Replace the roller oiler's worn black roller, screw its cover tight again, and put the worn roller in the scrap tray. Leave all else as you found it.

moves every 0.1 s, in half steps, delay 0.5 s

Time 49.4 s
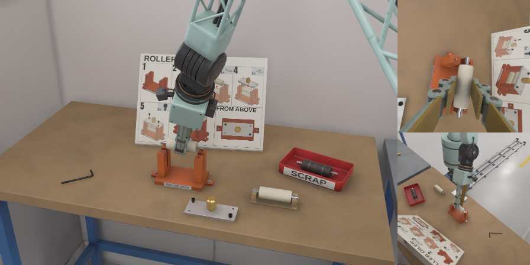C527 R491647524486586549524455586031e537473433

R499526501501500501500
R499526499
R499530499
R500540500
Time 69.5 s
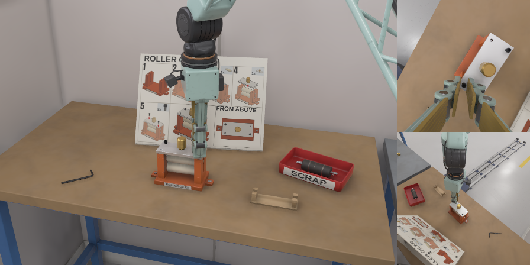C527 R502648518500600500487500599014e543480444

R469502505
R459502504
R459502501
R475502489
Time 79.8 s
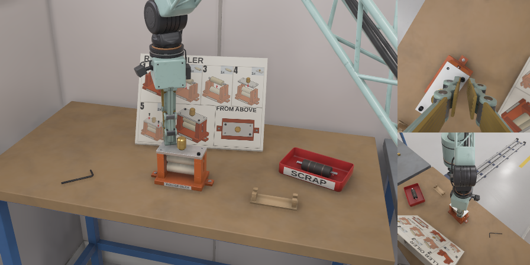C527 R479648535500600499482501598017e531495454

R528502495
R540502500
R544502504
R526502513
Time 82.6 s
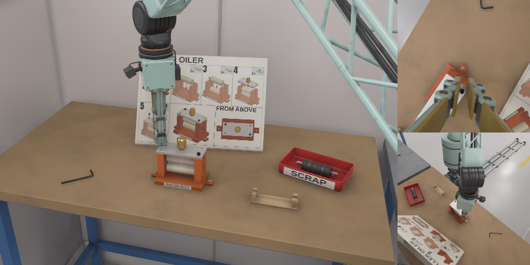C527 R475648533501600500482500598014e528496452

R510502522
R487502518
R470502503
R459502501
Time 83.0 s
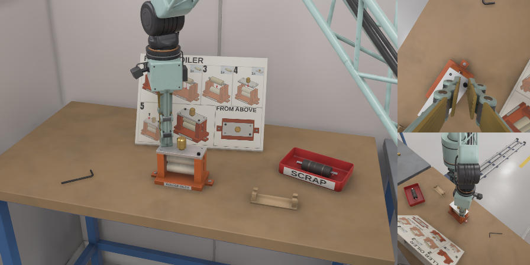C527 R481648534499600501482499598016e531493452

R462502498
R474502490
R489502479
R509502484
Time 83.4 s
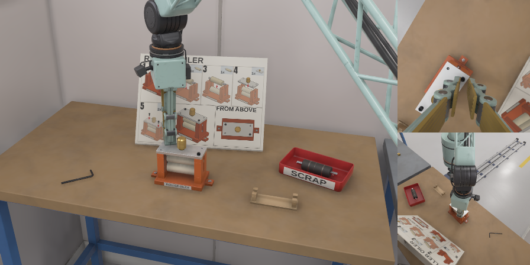C527 R479648535501600499482501598017e530496454

R528502495
R540502500
R540502500
R523504513
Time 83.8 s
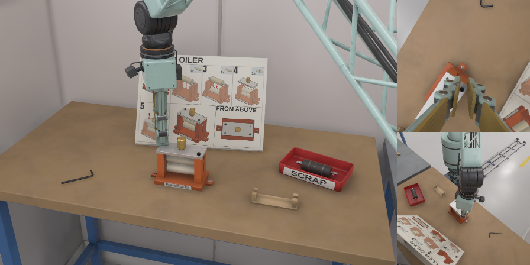C527 R475648533501600500482500598014e528495452

R506502521
R485502516
R472502505
R462502501
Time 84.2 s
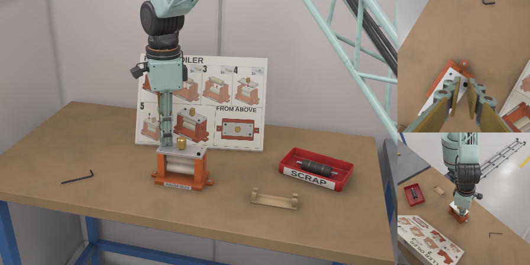C527 R482648534500600501482499598016e531493452

R462504498
R475504489
R494504479
R516504482
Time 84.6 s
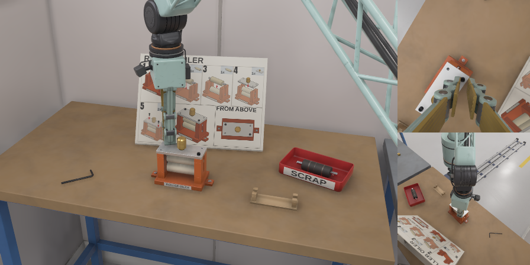C527 R479648535501600498481502598016e530496454

R529502494
R540502500
R538504502
R526504513
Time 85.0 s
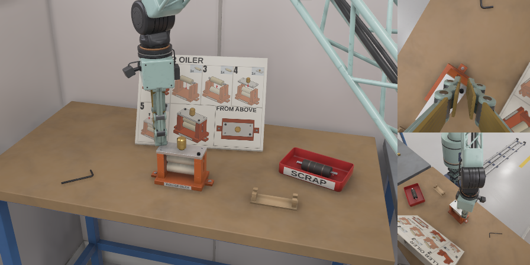C527 R475648533501600500482500598014e527496452

R508506524
R488502516
R472504505
R460504500
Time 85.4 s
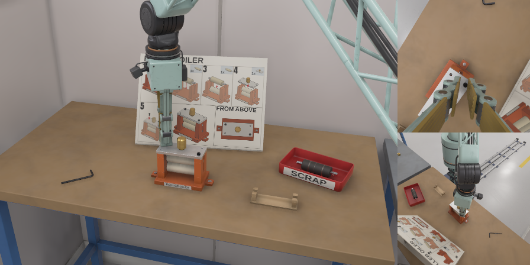C527 R481647534500600501482499598016e531493452

R460504500
R471504496
R488502492
R510502495
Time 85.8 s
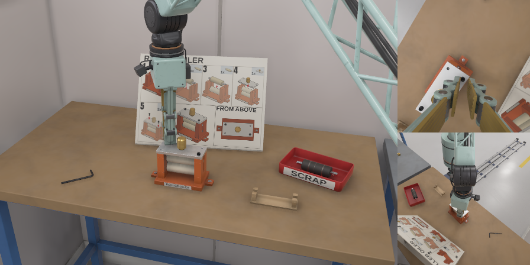C527 R480648535501600499481501598016e530496454

R523502501
R521502503
hold
R501502501
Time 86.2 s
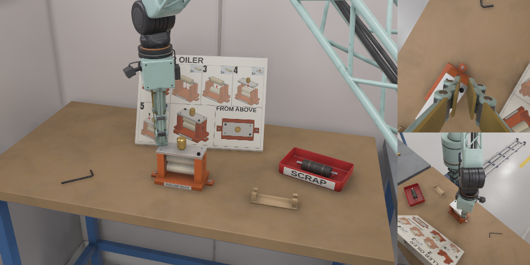C527 R475648534501600500482500598014e527496453

hold
R499498501
R487484499500498500500
R469472496500496500500
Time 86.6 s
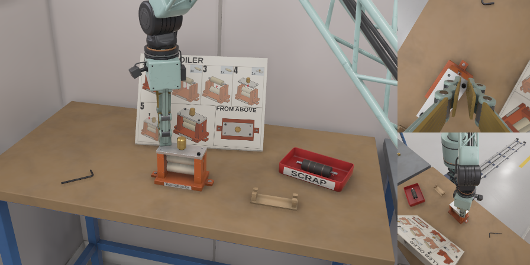C527 R478648534500600500482500598014e530495453

R434476490500492500500
R403494486499488499500
R380508485499488499500
R374514482500488500503
R374522482501488501500
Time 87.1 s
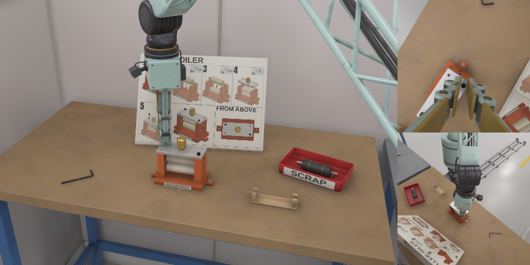C527 R476645534500600500481500598014e529494452

R376530483501488501500
R379542483500490503500
R383550484502490504500
R393560485502490504500
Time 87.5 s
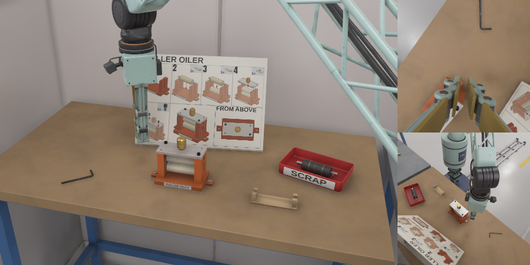C527 R456644531501600499474501596014e516503450

R407564487502490504500
R430558491502492504500
R456546496502494504500
R479524497503496505500
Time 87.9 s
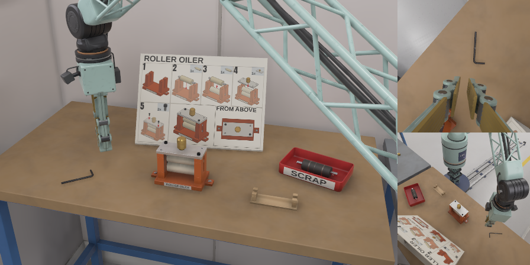C527 R430651527502600499466502594017e499518449

hold
hold
hold
hold
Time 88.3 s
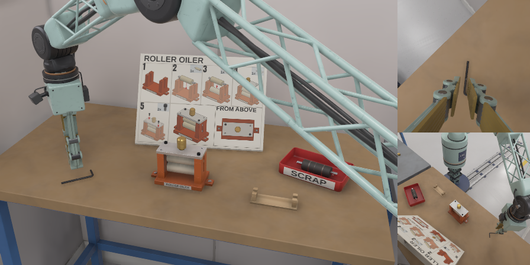C527 R412664524502600499459502591017e489534450

R500500500
R499500501
R499500501
hold
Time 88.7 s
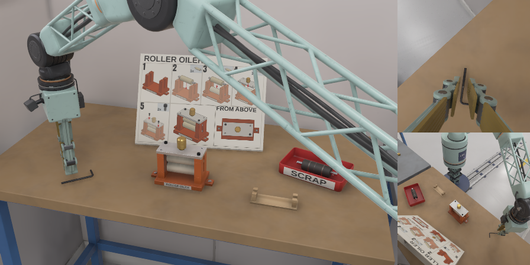C527 R411665524500600500458500591017e489533449

hold
R499516499500500500493
R500532497
R499538499
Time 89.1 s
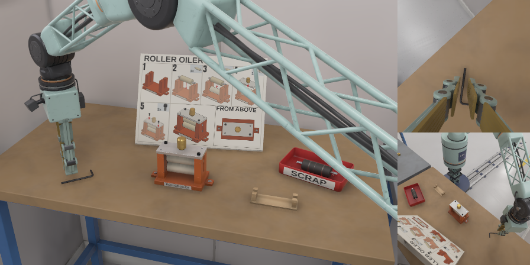C527 R411665525500600500458500591017e489533449

R500530500
R500520500
R500516500
R500508500
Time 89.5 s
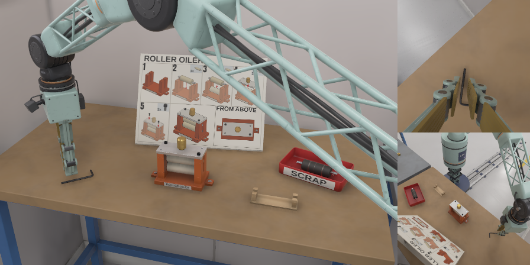C527 R411668524500600500459500591011e489535450

R500506500
R500506500
R500508500
hold
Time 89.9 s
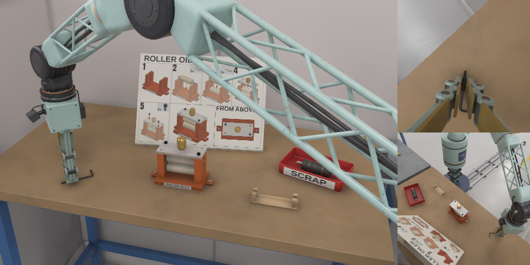C527 R411673524500600500458500591010e488537451

hold
R500508500500500500495
R500508500500500500495
R500508500500500500495
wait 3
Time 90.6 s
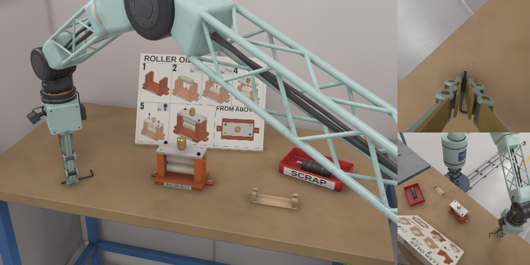C527 R411674524500600500458500591010e488537451

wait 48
R500494500
R500470500
R504444501
R510432501500502500500
R527432500499506499500
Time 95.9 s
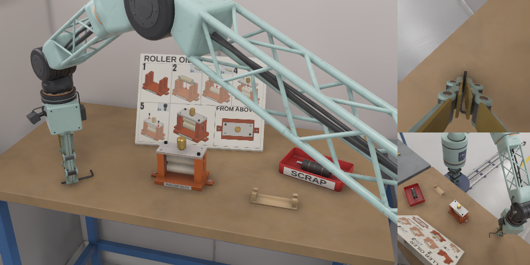C527 R411674524500600500459500591005e488538451

R545430500499508499500
R564430500499510499500
R574436498499512499500
R581446499499512499500
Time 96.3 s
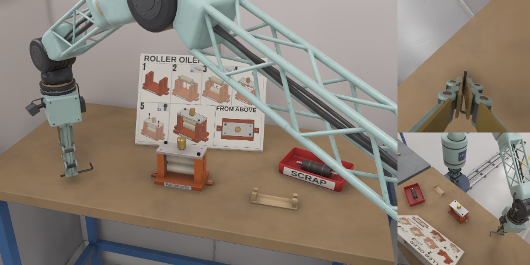C527 R412664524500600501459499591005e490531449

R585452501499512499500
R588460500497512497500
R592466502497512497500
R594472500497512497500
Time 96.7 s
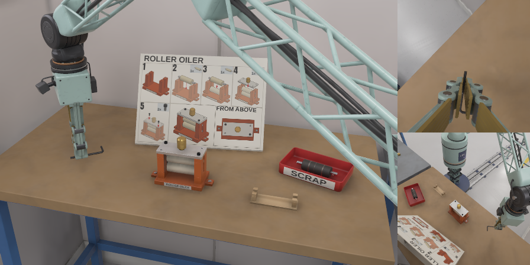C527 R424650524499600501466499594005e499515447

R596474500498512496500
R596480500498512496500
R596484500498514496500
R595488501497514497500
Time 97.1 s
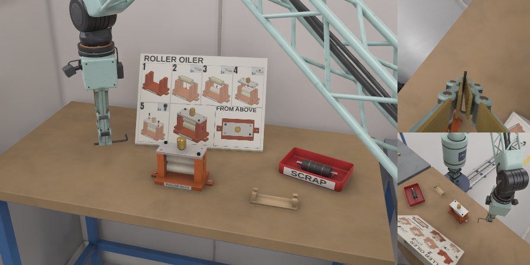C527 R443641525498600501474499597005e512500445

R595492501497514497500
R587498502498514496500
R567500500498512496500
R543502500498508496500
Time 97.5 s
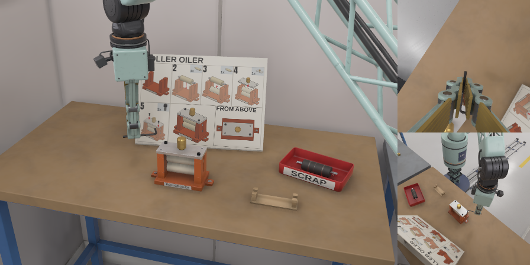C527 R466636525499600501485499599005e524490444

hold
R503500500
hold
R500500500
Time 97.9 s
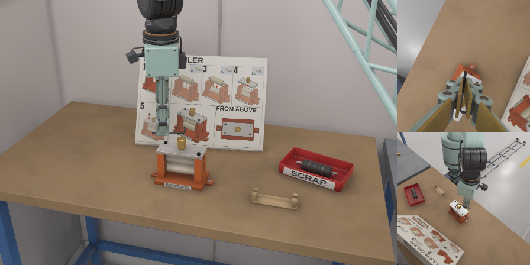C527 R481636525499600501493499600005e534483443

R500502500
R500510500
R500514500
R499516501
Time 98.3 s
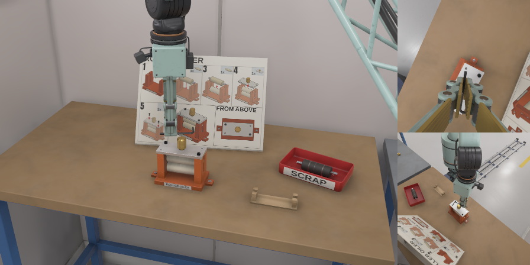C527 R483636525500600500495500600005e535483444

R500512500500500500507
hold
hold
R500500500
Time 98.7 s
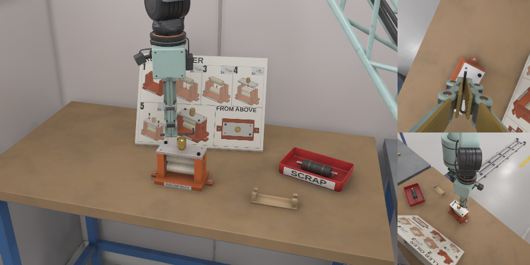C527 R483638525500600500495500600005e534484444

hold
hold
hold
hold
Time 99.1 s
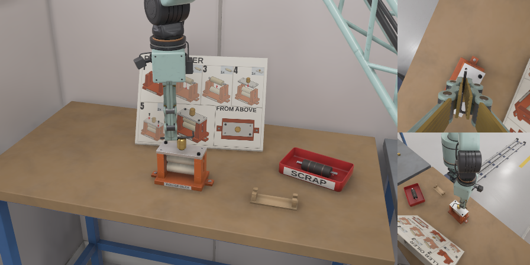C527 R483639525500600500495500600005e534485445

R500502500
R500508500
R500514503
R500514503
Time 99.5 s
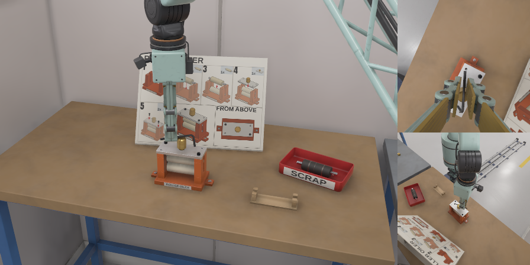C527 R483639525500600500495500600013e534485445

R500510503
R500504500
hold
hold
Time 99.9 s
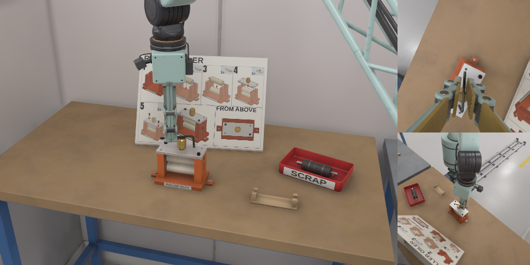C527 R483641525500600500495500600013e534485446

R500498500500500500496
hold
R500500500
hold
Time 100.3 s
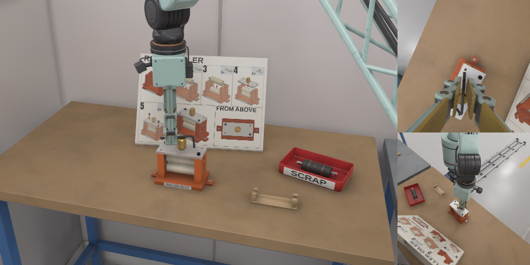C527 R483642525500600500495500600013e533486446

hold
hold
hold
hold
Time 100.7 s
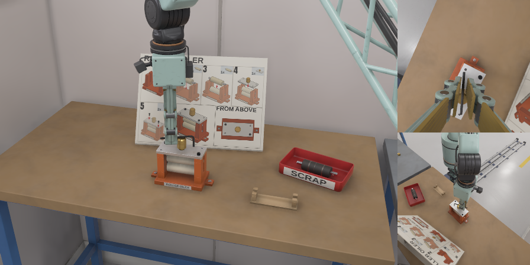C527 R483642525500600500495500600008e533486446

R500500500500500500492
hold
hold
hold
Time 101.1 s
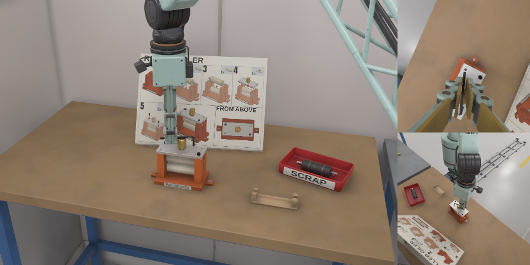C527 R483642525500600500495500600008e533486446

hold
hold
hold
hold
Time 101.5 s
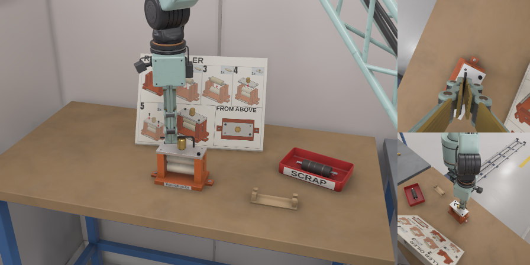C527 R483642525500600500495500600004e533486446

R493480502
R485460505501502501500
R460444512503504500500
R435452520503504500500
R418492523504506498500
R421532523504506501500
R439552518506504502500
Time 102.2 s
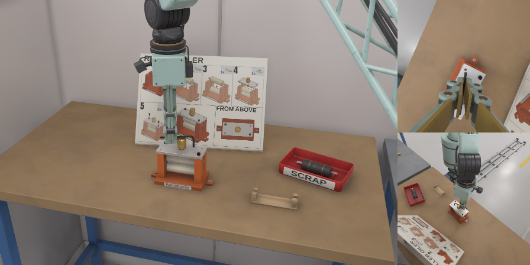C527 R482640526500600500495500600003e534485445

R464546511
R483526504
hold
hold
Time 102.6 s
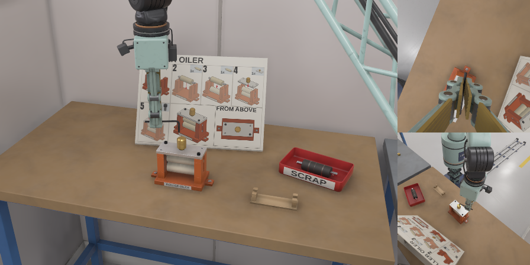C527 R469633529501600502499498600003e525491446

hold
R503502503499498499500
R505502507499496499500
R506500508500496500500
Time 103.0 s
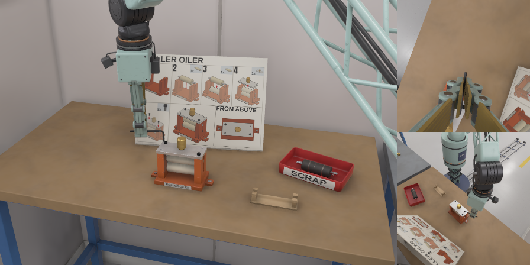C527 R462641532500600504500496600003e522495447

R505500507500496500500
R506502505500496500500
R503504505501496499500
R503506503
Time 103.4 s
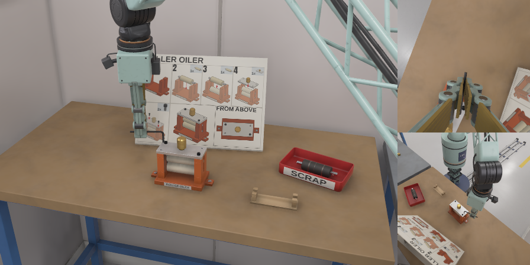C527 R462641532500600504499496600003e522495448

R500506500
R500506497500496500500
R498502496500492500500
R500500503500502500500
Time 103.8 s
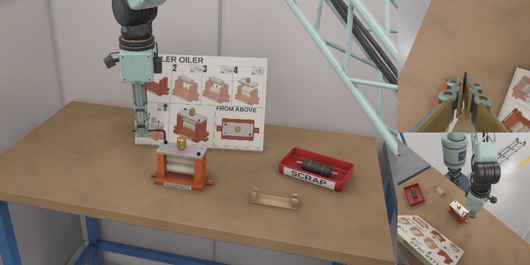C527 R463641533500600504496496600003e523495449

R501502508500514500500
R502502504499508501500
R501502496500496500500
R501502496
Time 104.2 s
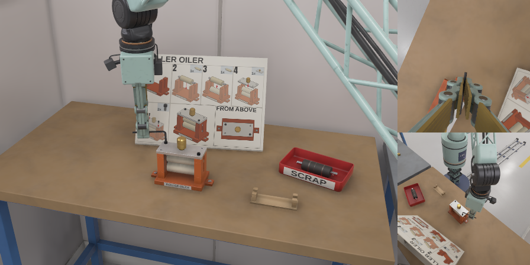C527 R463642533500600504493496600003e522496448

R501502499500498500500
R500502500
hold
hold
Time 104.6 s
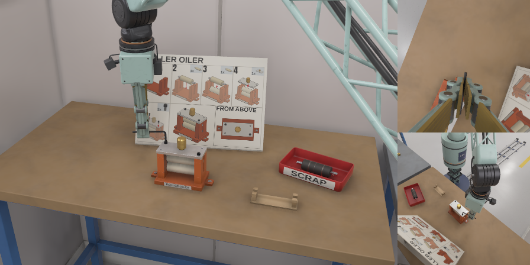C527 R463643534500600504496496600003e522496449

R501500511500520500500
R501500523500540500500
R503502527500548500500
R506502527500546500500
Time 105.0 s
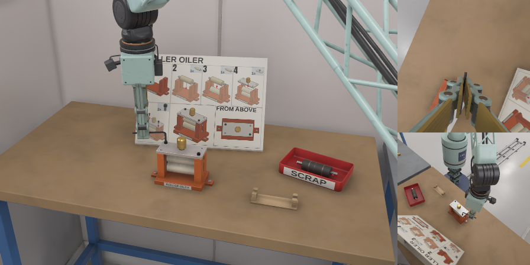C527 R463643533500600504495496600003e522496449

R508500524501546501500
R510500525504548501500
R513500522503548500500
R514502523503548497500
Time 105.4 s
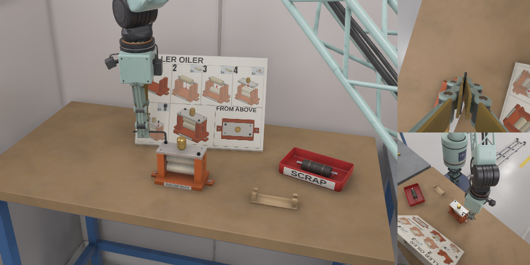C527 R463643536501600503514497599003e522499451

R517502520501548499500
R518500519503548500500
R521500519503550500500
R522502517503550497500
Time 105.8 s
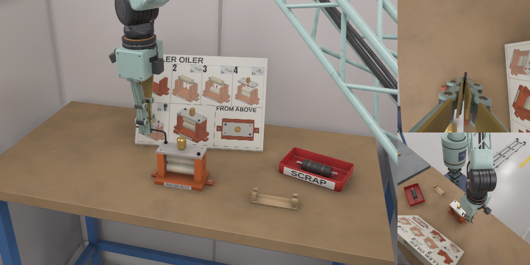C527 R465643541501600502547497588003e523502455

R522502514503550497500
R523502513503548497500
R526502510501550499500
R527502508500550497500
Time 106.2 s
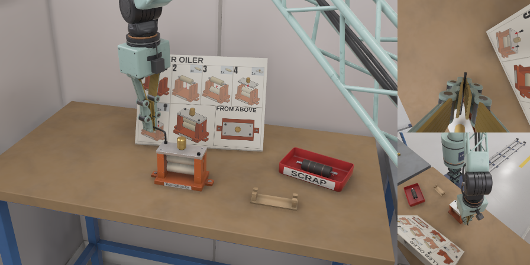C527 R468643546502600501574498567003e524504457

R527502505501550499500
R527502503500550497500
R526502501500544497500
R523502499500540497500
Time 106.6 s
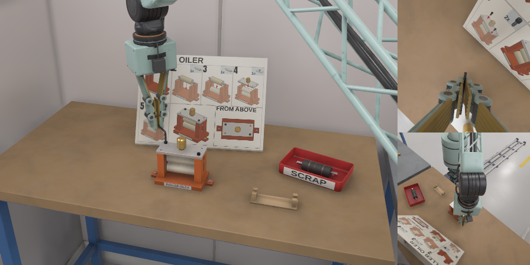C527 R473643549503600501594497534004e527504459

R521500497500538497500
R521502497499534499500
R515502498499522499500
hold
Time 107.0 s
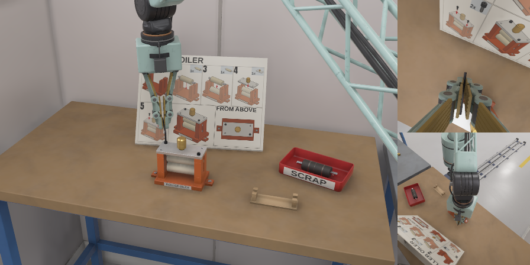C527 R478643550503600500600497504004e529503460

R504502498500506497500
hold
hold
R497502500500488500500
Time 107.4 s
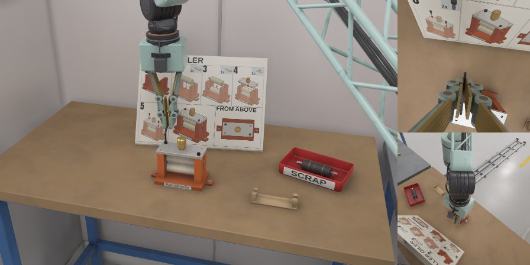C527 R481643550503600499598497482004e531502460

R489500501500476500500
R489490501500480500500
R499478499
R514458491
